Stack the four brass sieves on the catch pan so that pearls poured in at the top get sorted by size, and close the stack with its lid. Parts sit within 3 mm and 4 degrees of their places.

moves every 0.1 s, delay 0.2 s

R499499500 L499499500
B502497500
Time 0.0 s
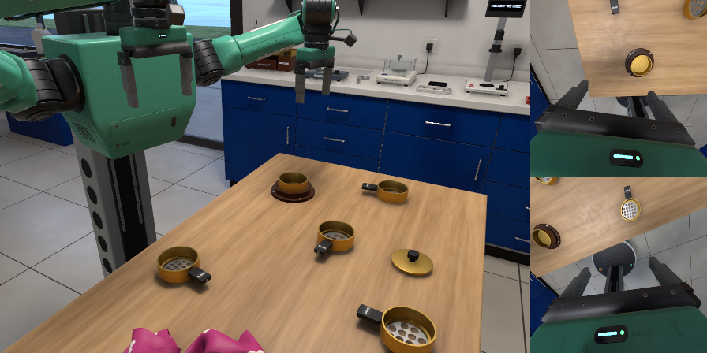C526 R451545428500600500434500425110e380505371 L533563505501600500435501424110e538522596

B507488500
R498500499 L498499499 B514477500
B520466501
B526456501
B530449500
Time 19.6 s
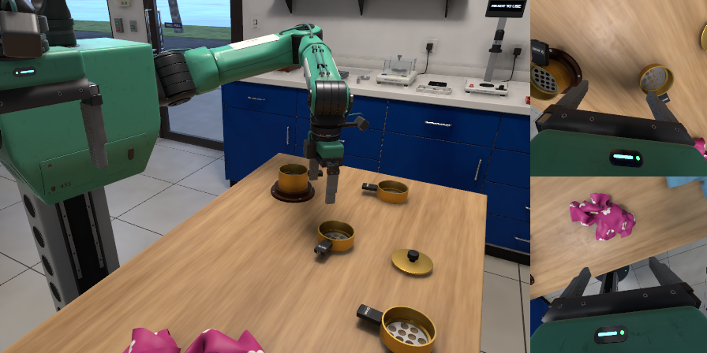C526 R443545339500600500435500424110e359514307 L535604446500600501522501403110e527532540

L510520466500487500500
L507517477500490499500e508501470
L504513486499492499500e505502479
L502507494e502500491
Le501502496
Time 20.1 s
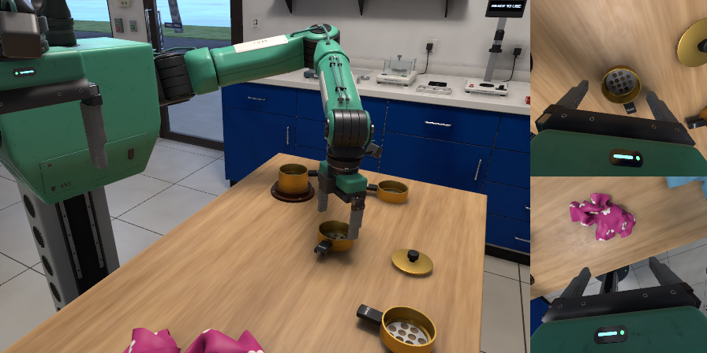C526 R443545339500600500435500424110e359514307 L541614427500600501542501409110e535531516

hold
hold
hold
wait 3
L500499501
hold
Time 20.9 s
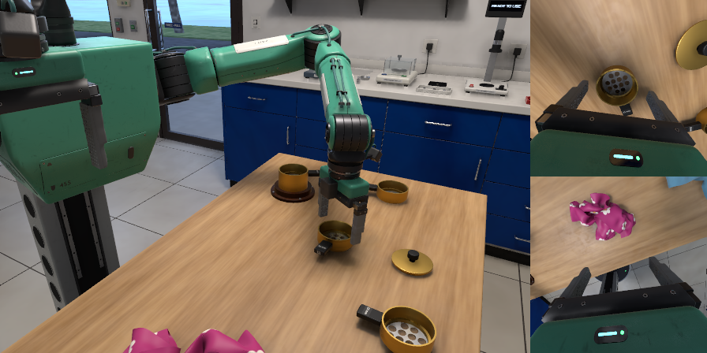C526 R443545339500600500435500424110e359514307 L542615426500600500544500410110e536531514

hold
L499499501
hold
L499500501500499500494
L500502501
L500504502500500500500
L500505502
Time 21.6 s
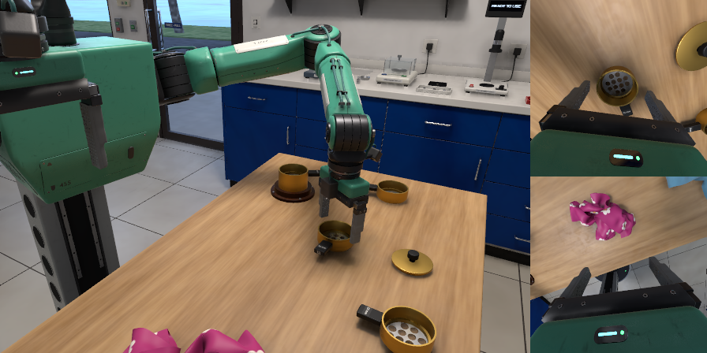C526 R443545339500600500435500424110e359514307 L542615427500600500544500410104e536531515

L500505502500500500490
L500504502
L500504502
L500505502
L500505502500500500495
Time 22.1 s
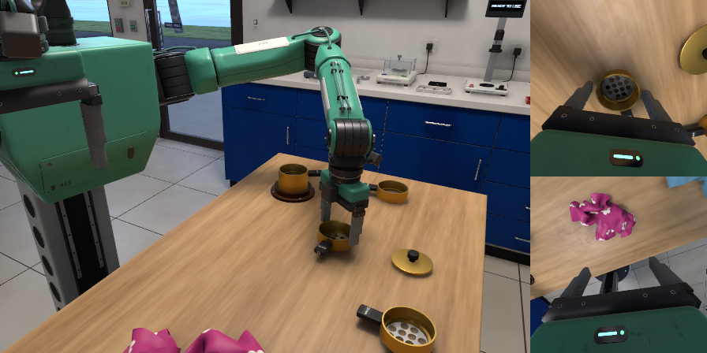C526 R443545339500600500435500424110e359514307 L543618427500600500544500410094e536532515

L499505501
L499505500
L499505500
L499504501
L499502501
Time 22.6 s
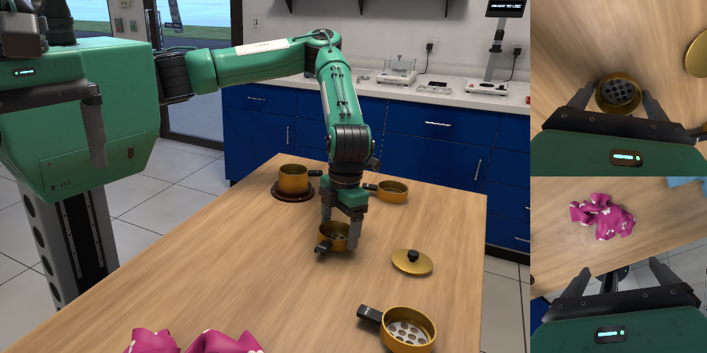C526 R443545339500600500435500424110e359514307 L543621428500600501544500410089e536534515

hold
L499499500500500500471
hold
hold
hold
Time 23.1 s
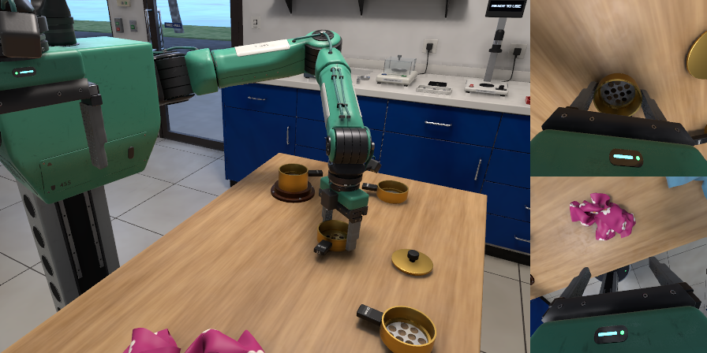C526 R443545339500600500435500424110e359514307 L543623428500600501544500410080e536534514

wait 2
L499490501500503500500
L498481504500507500500
L495474513499509500500e495491515
L491471525499510500500
L488471536500511500500
L485472542500511500500
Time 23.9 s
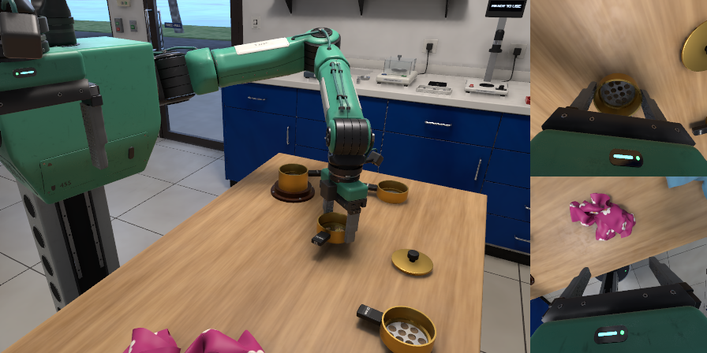C526 R443545339500600500435500424110e359514307 L542617430500600500537500407080e535532518

L484475545500511500500
L484476547500511500500
L483478548500511500500
L483480548501511500500
L483482549501511500500
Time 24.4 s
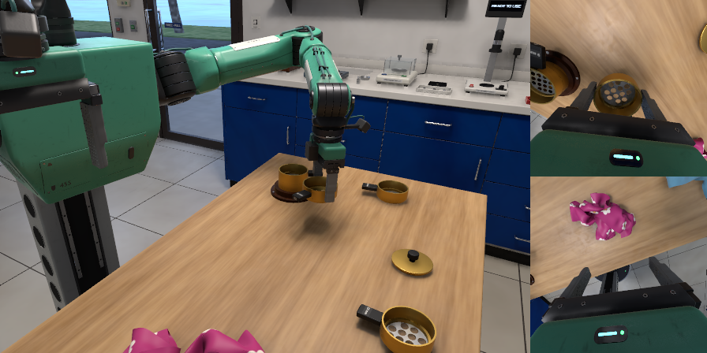C526 R443545339500600500435500424110e359514307 L534603453500600499516499401080e523536548

L483484548500511500500
L485488544500511500500
L487493537501510500500
L490496527501509500500
R499500499 L493498518501507500500
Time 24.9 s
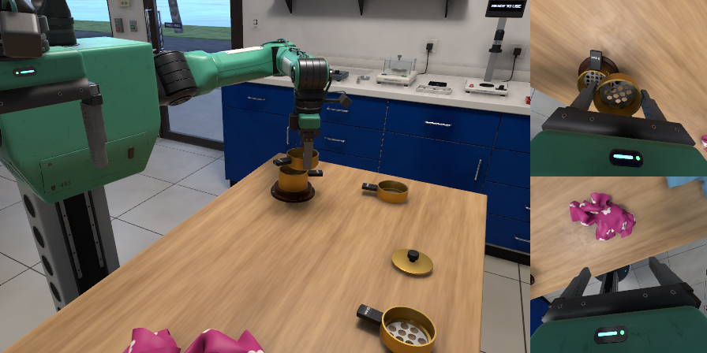C526 R443545339500600500435500424110e359514307 L526596475500600499498499400080e509547567

L496499509
hold
L499498500500500500500
hold
hold
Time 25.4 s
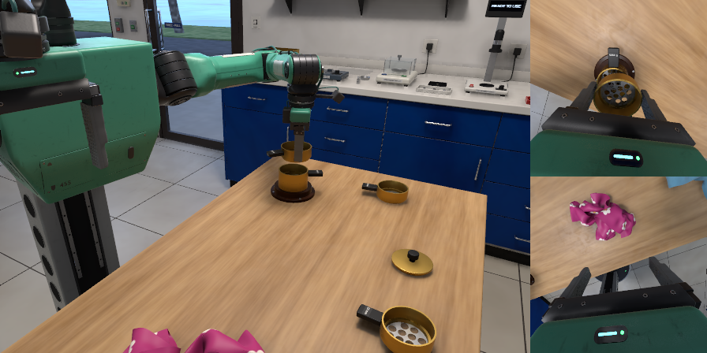C526 R443545339500600500435500424110e359514307 L523595484500600500488500401080e502552573

hold
L498498500
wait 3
L497503503e498505500
L496508505e495508504
L496512506
L496515506
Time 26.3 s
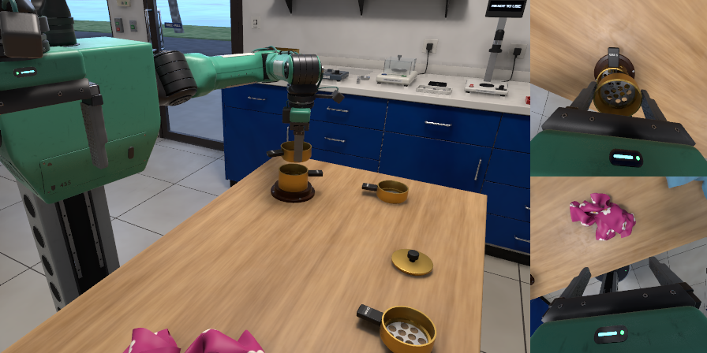C526 R443545339500600500435500424110e359514307 L523597484500600500488500401080e500554574

L497515504
L498513502
L499509501
L498507500
L498505500
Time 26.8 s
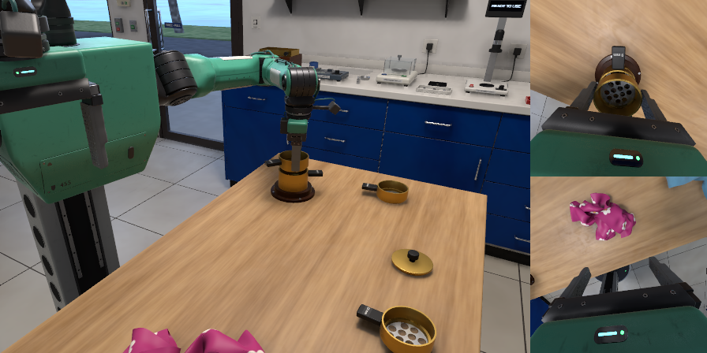C526 R443545339500600500435500424110e359514307 L522604486500600500488500401080e498556576

L499503500
L499501500
hold
hold
L499500500499500500510
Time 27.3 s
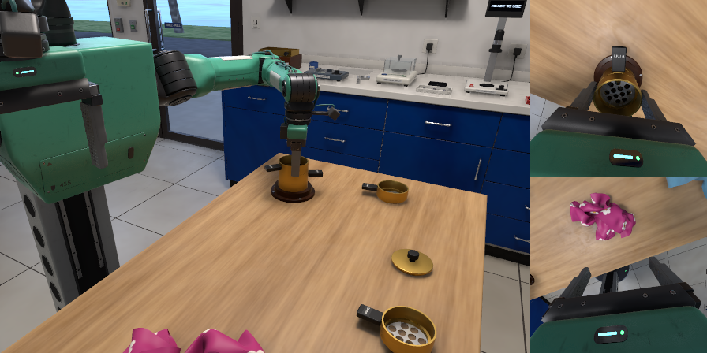C526 R443545339500600500435500424110e359514307 L522607486500600500488500401080e498556576

L499499500499500500516
hold
L499497500500500500514
L498490500
L499481498
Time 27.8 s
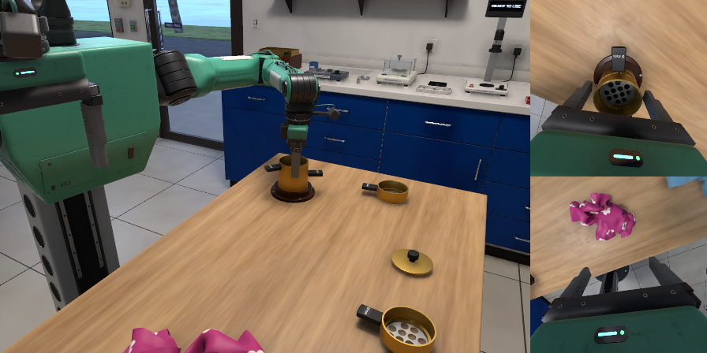C526 R443545339500600500435500424110e359514307 L522607486500600500488500401096e498556576

L503477488
L507477474
L510483460
L513491450
L514497446e541460450
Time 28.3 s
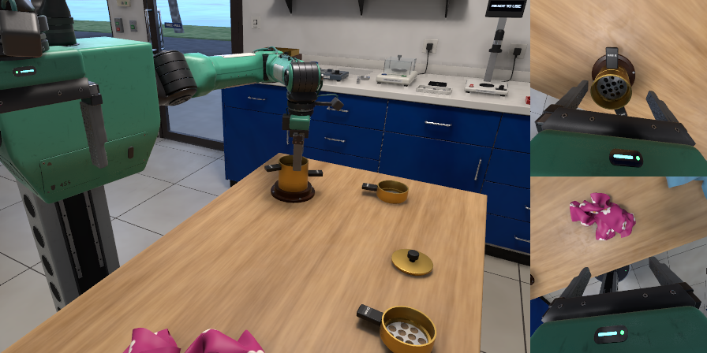C526 R443545339500600500435500424110e359514307 L524599481500600500488500401110e504551572

L514499446e536463448
L514500446e531467446
L513503446499500500500
L514505446
L515506446
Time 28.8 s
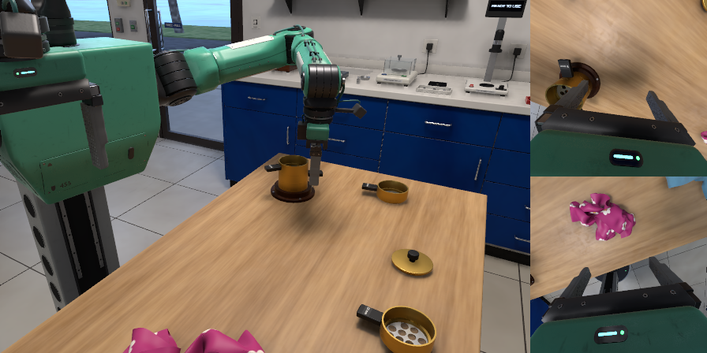C526 R443545339500600500435500424110e359514307 L532597454500600501488501401110e524532546

L515506446
L514506446e514492442
L514508446e511496442
L515508446e508500442
L515509447e505503443
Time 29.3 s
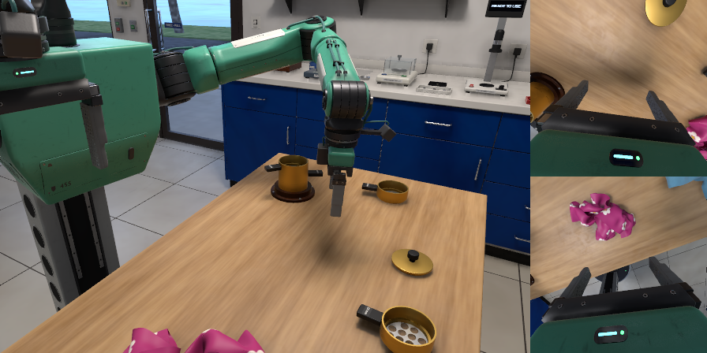C526 R443545339500600500435500424110e359514307 L540600426499600501488501401110e534525517

L515509447e502506443
L515510447e500511443
L516510448e497513443
L516511448e493513444
L516512448e490518442
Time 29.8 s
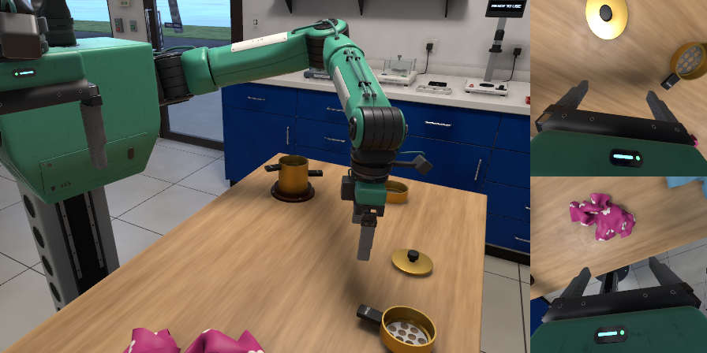C526 R443545339500600500435500424110e359514307 L548605398500600501488501401110e536527487

L515513448e486521442
L515513449e482524440
L514512455e480526445
L512511463e478523452
L509509474
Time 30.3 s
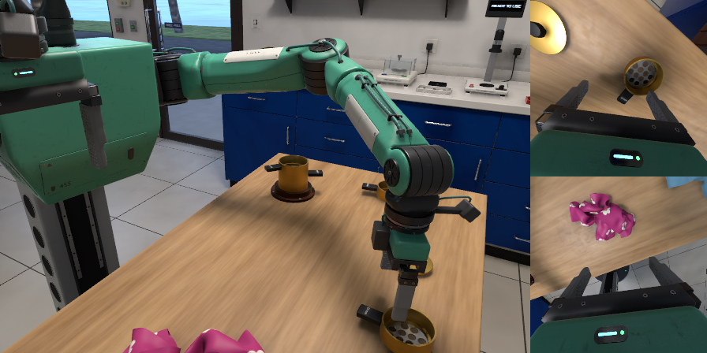C526 R443545339500600500435500424110e359514307 L557612367499600500488500401110e529538452

L507505483
L504502493
hold
hold
hold
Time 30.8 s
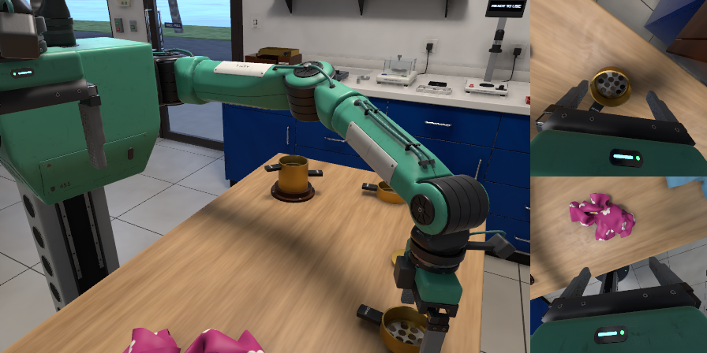C526 R442545339500600500435500424110e359514307 L560615357500600500488500401110e523543441

hold
hold
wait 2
L501499503
hold
hold
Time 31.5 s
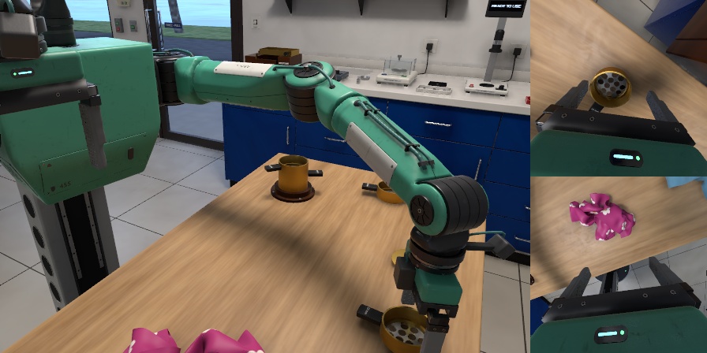C526 R442545339500600500435500424110e359514307 L560615357500600500488500401110e523543441

hold
L499499502500500501493
L499500503
L499502505
L500504506
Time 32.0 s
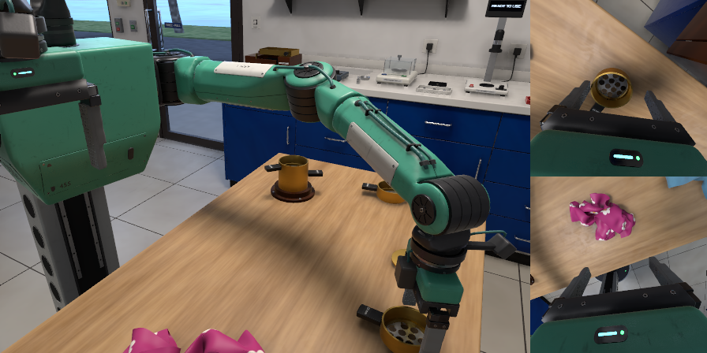C526 R442545339500600500435500424110e359514307 L561615357499600500488500401103e523543441

L500504506
L500503505499500500491
L500503505
L500504505
L500504504
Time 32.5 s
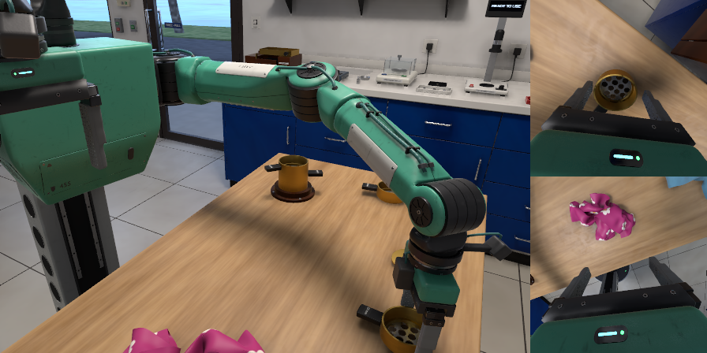C526 R442545339500600500435500424110e359514307 L561617359499600500488499401094e524544444

L499504504500500500494
L499504503
L499505502
L500505501
L500504501
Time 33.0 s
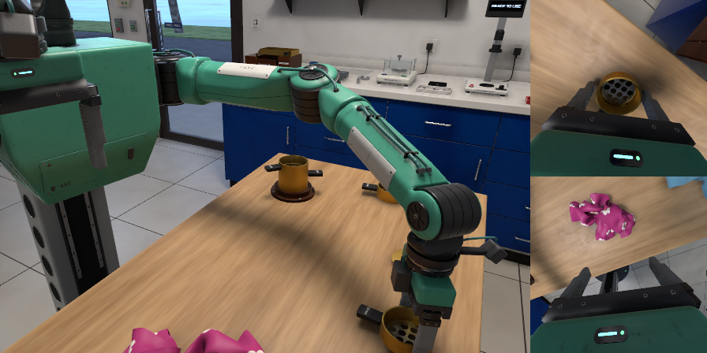C526 R442545339500600500435500424110e359514307 L561620361499600500488499401088e525545445

hold
L499500502
L499499502500500500472
hold
L499499501
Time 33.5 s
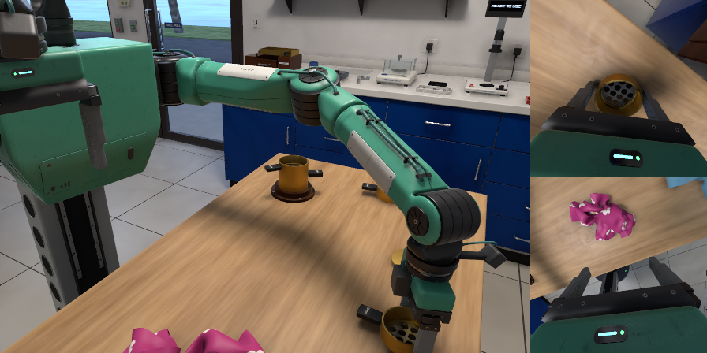C526 R443545339500600500435500424110e359514307 L561622361499600500488499401085e525546445

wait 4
L499490502
L498481504
L496472515e508481515
L493470528e514475529
L489471540500500500500e517473542
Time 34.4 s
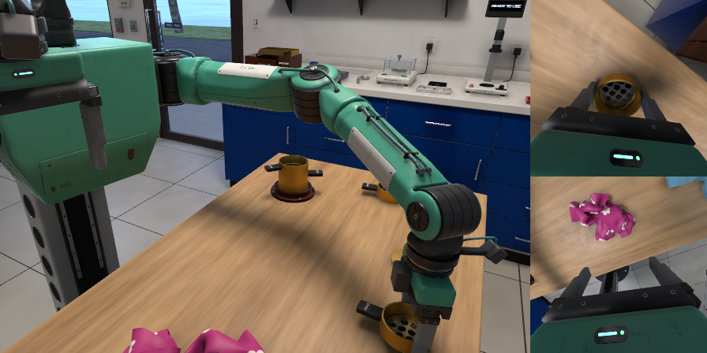C526 R443545339500600500435500424110e359514307 L561619361499600500488500401080e526544446

L487474547e516475549
L486478551
L486480551
L485482552
L485483553e505487550
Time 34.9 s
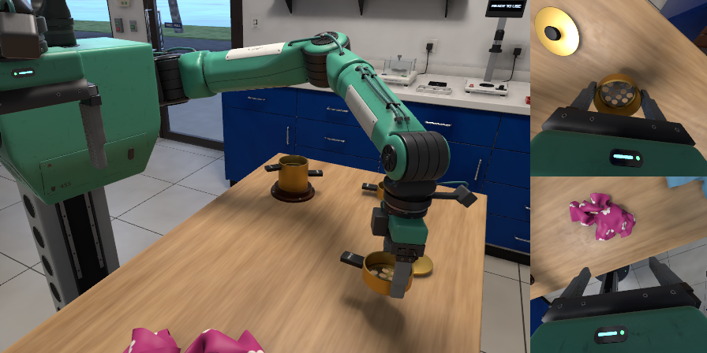C526 R443545339500600500435500424110e359514307 L555606380500600499488499401080e534531469

L485485553e502488550
L485486553501500500500e500491550
L485487553e498495550
L485487553e495497552
L485488554e493501552
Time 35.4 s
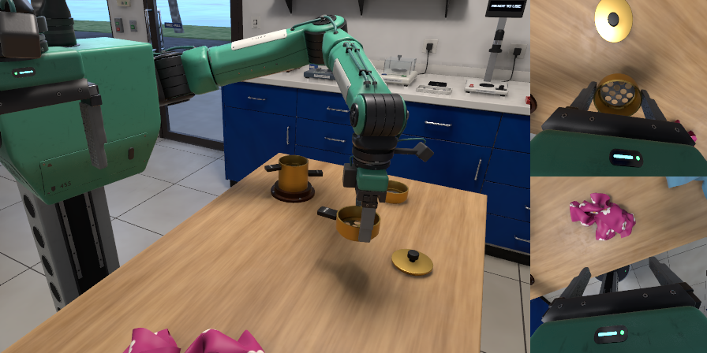C526 R443545339500600500435500424110e359514307 L547599407500600499488499401080e536524497

L485488554e491505551
L485489553e488506552
L485490553e485509552
L485490553e483514551
L484491553e480517551
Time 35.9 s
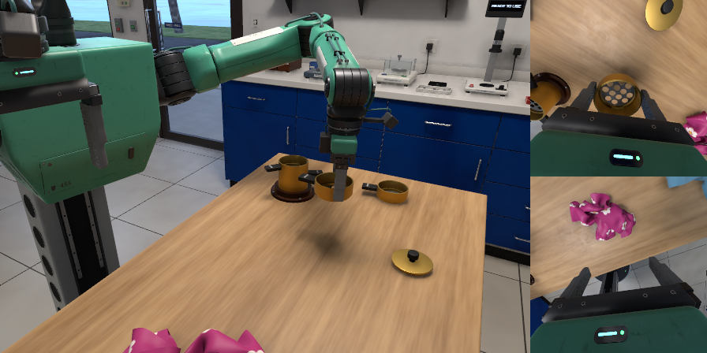C526 R443545339500600500435500424110e359514307 L540594434500600499488499401080e531525526

L484491553e477521551
L485492553e474527550
L485493553501500499500e471530547
L485494553
L486494547
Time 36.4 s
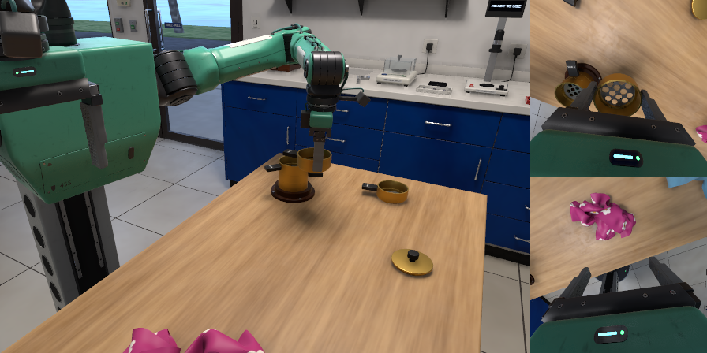C526 R443545339500600500435500424110e359514307 L532590461500600499488499401080e520535553

L488496540
L491498529
L494499519
L497499510
hold
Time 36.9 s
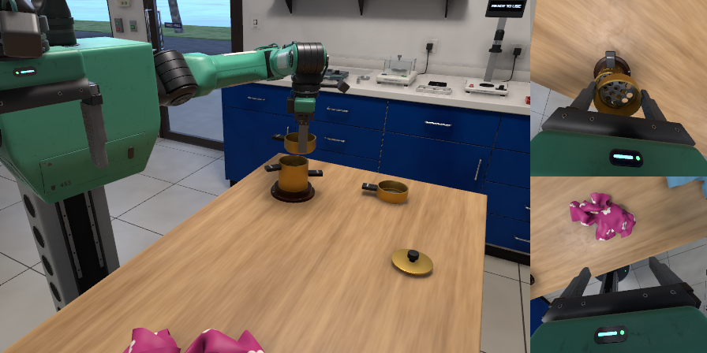C526 R443545339500600500435500424110e359514307 L525589483500600500487500401080e504551572

hold
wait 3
L498498500
L497498499
hold
L498498499
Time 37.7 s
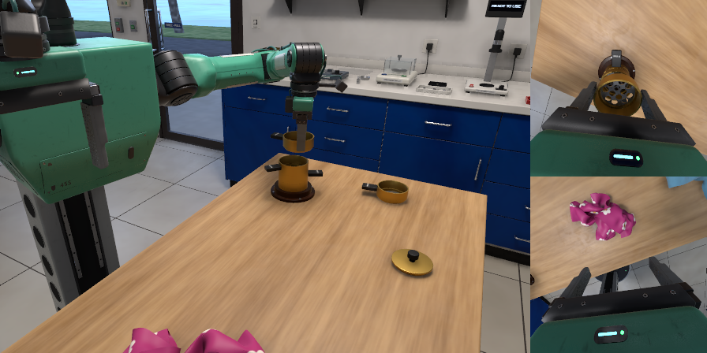C526 R443545339500600500435500424110e359514307 L525589485500600500488500401080e502553573

hold
hold
L497502502
L495507503
L494512504
L494515503
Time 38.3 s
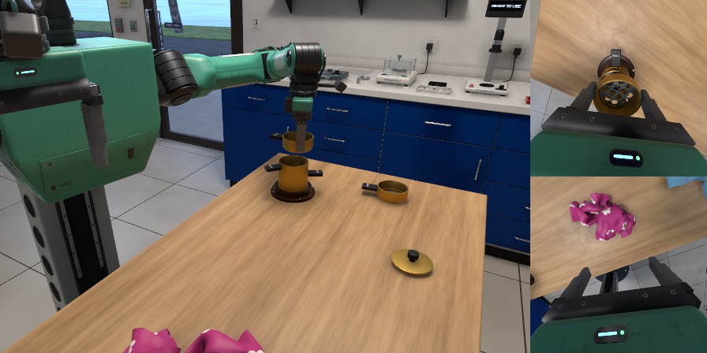C526 R443545339500600500435500424110e359514307 L524589485500600500488500401080e502553573

L496515502
L497513501e498506501
L498510501e499505500
L498507500499500500500
L498505500
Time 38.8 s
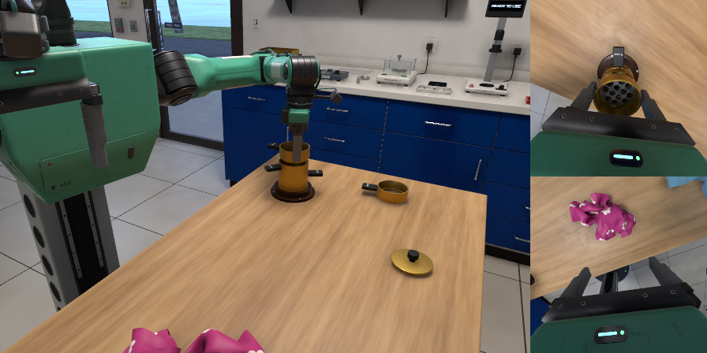C526 R443545339500600500435500424110e359514307 L522597486500600500488500401080e499556575

L499503500
L499501500
hold
hold
L499499500500500500510
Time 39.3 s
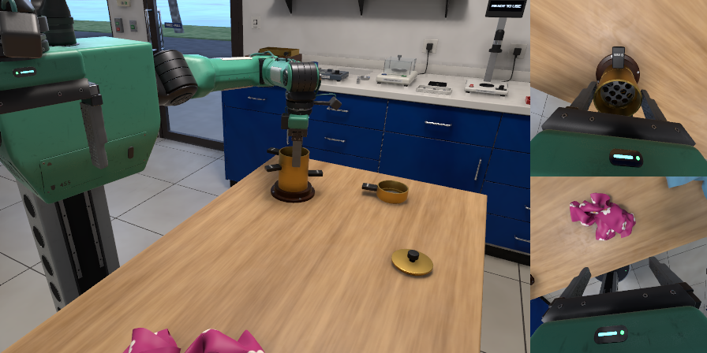C526 R443545339500600500435500424110e359514307 L522600486500600500488500401080e498557576

L499499500500500500516
hold
L499497501500500499514
L499490501
L501483500
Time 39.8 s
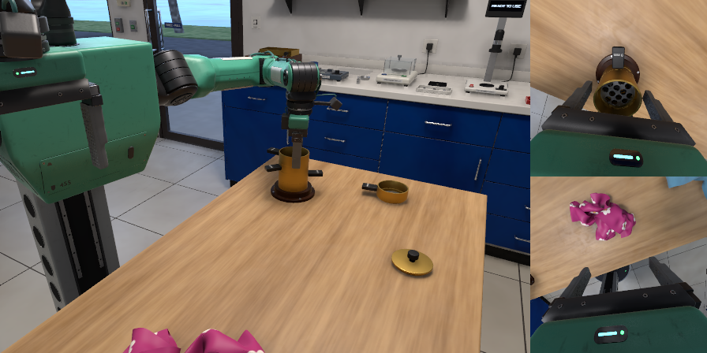C526 R443545339500600500435500424110e359514307 L522600486499600500488500401096e498557576

L510482498
L522487497
L535498495
L544508494
L547515494
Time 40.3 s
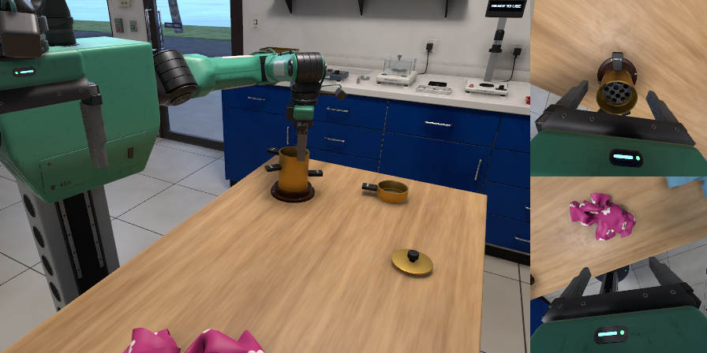C526 R443545339500600500435500424110e359514307 L529594486500600500488500401110e502553573

L546517495
L546518495
L546518494
L546519494
L546519494
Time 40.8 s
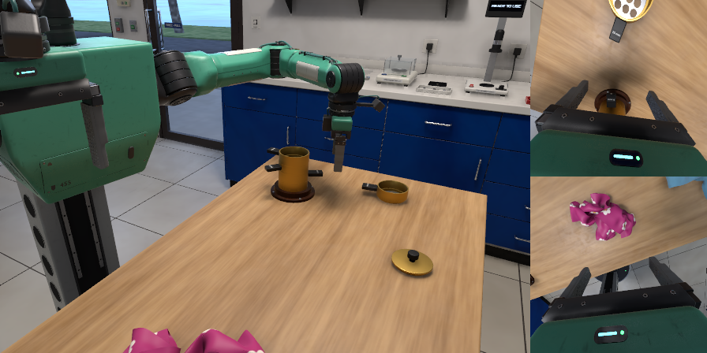C526 R443545339500600500435500424110e359514307 L551601483499600500488500401110e509547567

L546518494
L546517494
L541514495
L534511495
L525506497
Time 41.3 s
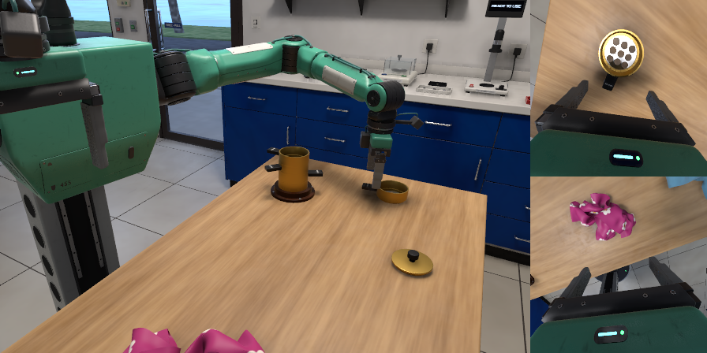C526 R443545339500600500435500424110e359514307 L575611480499600500488500401110e520541554

L517502498
L508500499
hold
hold
hold
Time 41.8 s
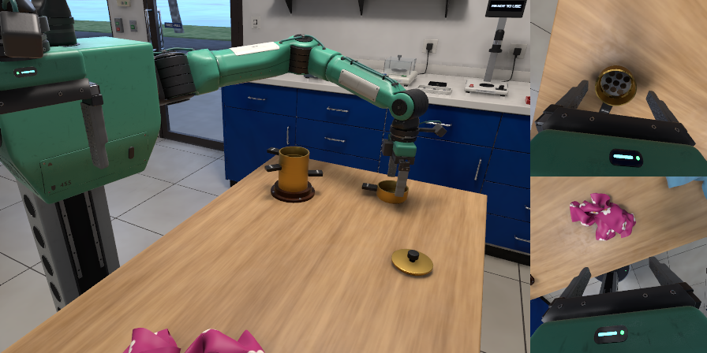C526 R443545339500600500435500424110e359514307 L588615479500600500487500401110e525540545

hold
L499500500500500500496
L499502501
L500504502
L500504502500500500494
L500504501
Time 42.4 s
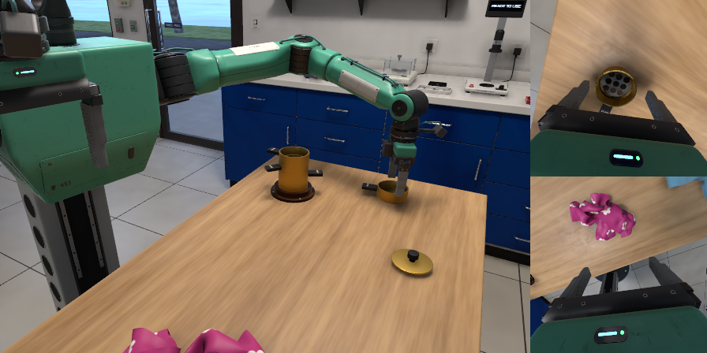C526 R443545339500600500435500424110e359514307 L588616479500600500487500401106e525540545

L500504501
L500504502500500500493
L499504501
L499505501
L499505501500500500495
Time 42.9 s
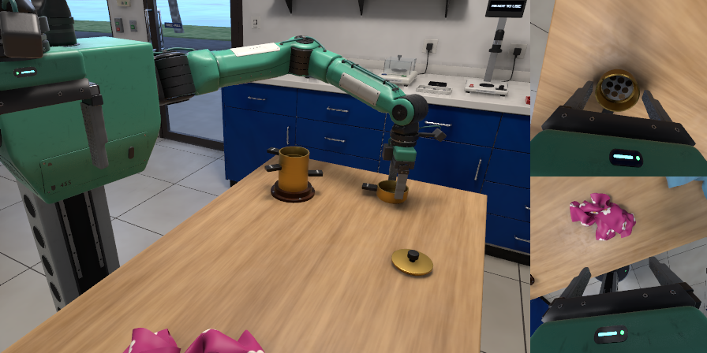C526 R443545339500600500435500424110e359514307 L589619480500600500487500401093e526541545

L499504501
L499504500
L499504499
hold
hold
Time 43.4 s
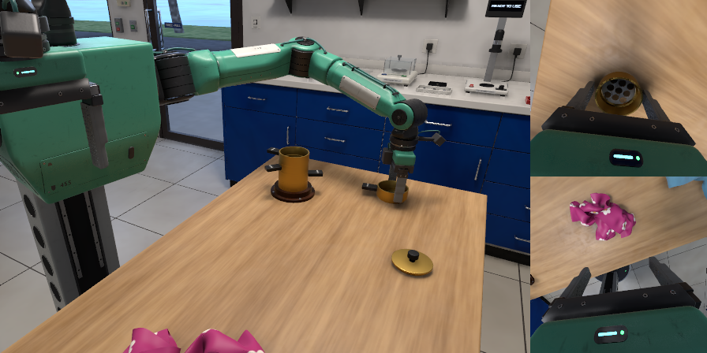C526 R443545339500600500435500424110e359514307 L589622481499600500487500401088e526541545

L498499500500500499472
hold
hold
hold
hold
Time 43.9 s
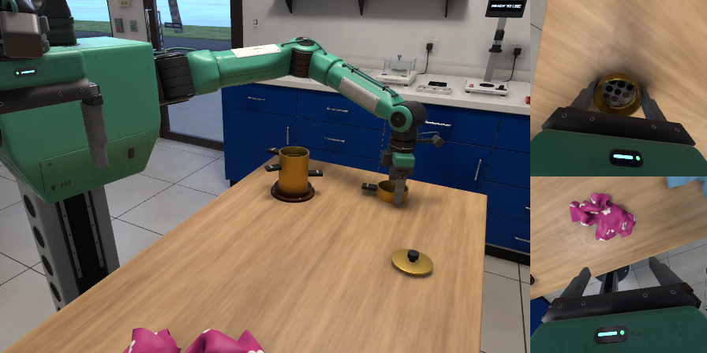C526 R443545339500600500435500424110e359514307 L589623480500600500487500401081e526542545

hold
L499490501
L497480501
L489470501
L479464502
L468462504
L461462505
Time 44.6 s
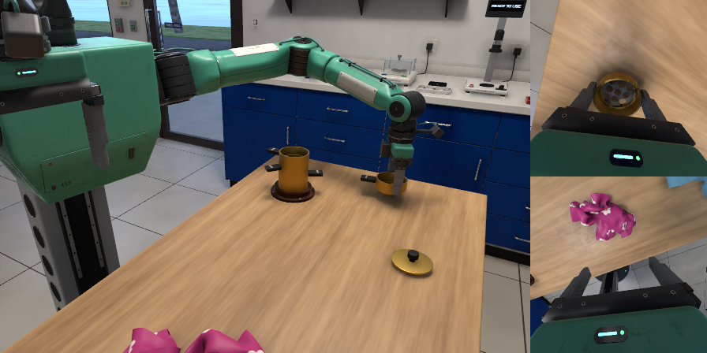C526 R443545339500600500435500424110e359514307 L586615481500600500488500401081e524541547

L457465506500500501500
L455466506
L453469506
L452470505
L451473506
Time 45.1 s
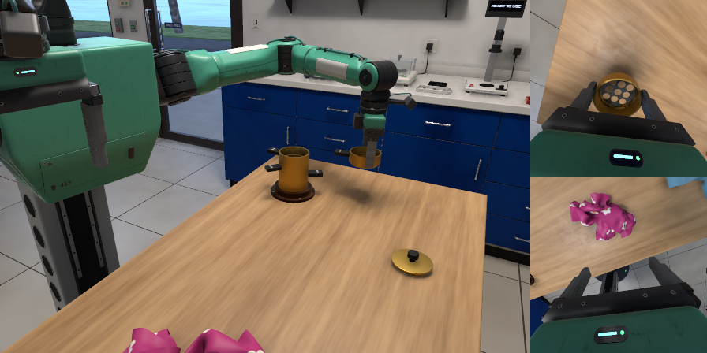C526 R443545339500600500435500424110e359514307 L566597483500600499488499401081e515543560

L450474506
L449477506
L449480506
L453485506
L460489505e492509506
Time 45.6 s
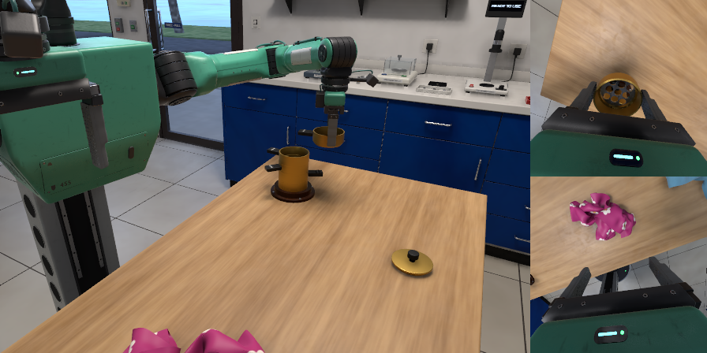C526 R443545339500600500435500424110e359514307 L541585486500600499488499401081e506548570

L470494503e495508503
L479497502e497506501
L489498501
hold
L498499500
